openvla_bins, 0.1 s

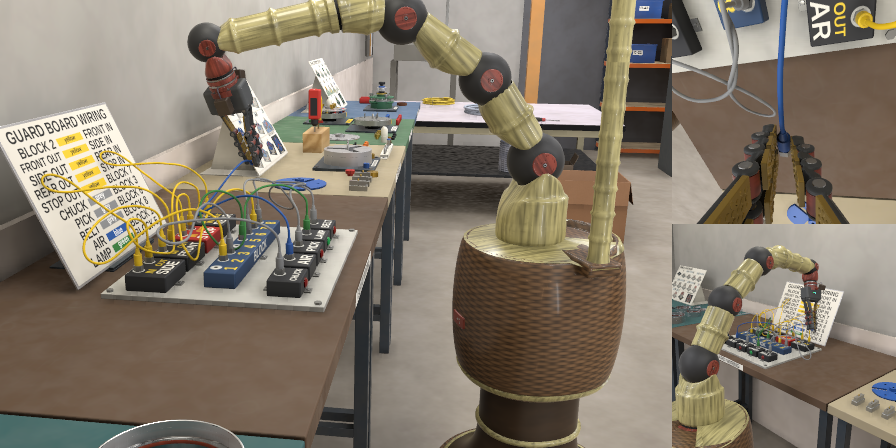R -195 -159 1682, 27 80 53, -94 10 32, 13. Base. Camera 1322, 1 -96 -27

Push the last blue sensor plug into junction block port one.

131 122 120 122 139 135 1 128 128 128
